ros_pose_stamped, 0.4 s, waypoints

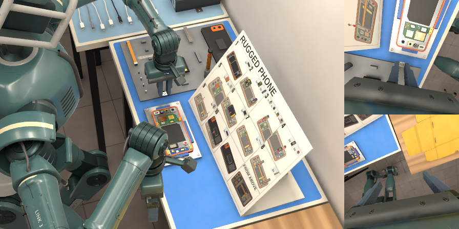R 300 -328 253, 0 0 -100, 0 -100 0, 110. L 400 134 49, 0 0 -100, -99 -15 0, 14. Base. Camera 233 -949 1360, 11 60 -79, 99 -14 2
right_pose: {position: {x: 0.3001, y: -0.3281, z: 0.2534}, orientation: {x: 1.000, y: 0.000, z: 0.000, w: 0.000}}
right_gripper: {position: 0.1100}
left_pose: {position: {x: 0.4000, y: 0.1339, z: 0.0493}, orientation: {x: 0.760, y: -0.650, z: -0.001, w: 0.000}}
left_gripper: {position: 0.0144}
base: {forward: 0.0000, left: 0.0000, turn_left: 0.000}

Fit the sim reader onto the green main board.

right_pose: {position: {x: 0.3002, y: -0.3281, z: 0.2533}, orientation: {x: 1.000, y: 0.000, z: 0.000, w: 0.000}}
left_pose: {position: {x: 0.4087, y: 0.0655, z: 0.0473}, orientation: {x: 0.760, y: -0.650, z: 0.001, w: 0.001}}
left_gripper: {position: 0.0118}
base: {forward: -0.0006, left: 0.0000, turn_left: 0.000}
